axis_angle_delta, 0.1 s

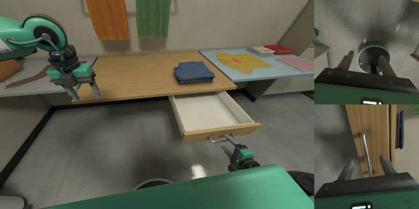R 323 -419 697, 94 1 -35, 35 0 94, 70. L 475 208 980, -1 1 -100, 0 -100 -1, 70. Base. Head -9 46. Camera 133 -13 1251, 69 -10 -72, -15 -99 0

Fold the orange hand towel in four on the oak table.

right position: -1.7 -1.5 1.6; rotation: 0.16 0.98 -0.06 0.2
left position: 0.0 0.0 0.0
base: 0.0 0.0 0.0
